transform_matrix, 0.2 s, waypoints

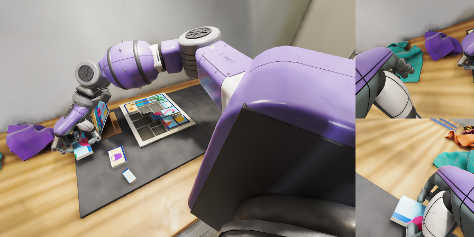R 551 -186 41, -14 9 -99, 40 91 2, 24, tips 17 20 106, 16 74 107, 6 44 67, -10 41 58. L 484 -31 206, 0 0 -100, -100 0 0, 96, tips 15 12 123, 21 -106 124, 4 -106 125, -13 -107 122. Base. Head -61 40. Camera 158 -74 404, 38 -67 -64, -87 -49 0
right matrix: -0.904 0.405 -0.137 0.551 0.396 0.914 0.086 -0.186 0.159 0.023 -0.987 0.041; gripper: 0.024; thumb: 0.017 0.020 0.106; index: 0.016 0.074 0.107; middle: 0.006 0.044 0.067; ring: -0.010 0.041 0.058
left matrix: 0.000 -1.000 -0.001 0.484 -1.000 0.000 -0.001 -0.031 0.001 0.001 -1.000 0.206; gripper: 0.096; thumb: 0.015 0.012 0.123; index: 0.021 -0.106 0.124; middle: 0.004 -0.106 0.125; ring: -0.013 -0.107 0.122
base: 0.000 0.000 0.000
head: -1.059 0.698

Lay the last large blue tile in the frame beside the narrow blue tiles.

right matrix: -0.829 0.546 -0.120 0.548 0.536 0.837 0.106 -0.201 0.159 0.024 -0.987 0.085; gripper: 0.009; thumb: 0.017 0.024 0.105; index: 0.017 0.070 0.106; middle: 0.006 0.044 0.064; ring: -0.010 0.042 0.058
left matrix: 0.000 -1.000 0.000 0.484 -1.000 0.000 -0.001 -0.031 0.001 0.000 -1.000 0.206
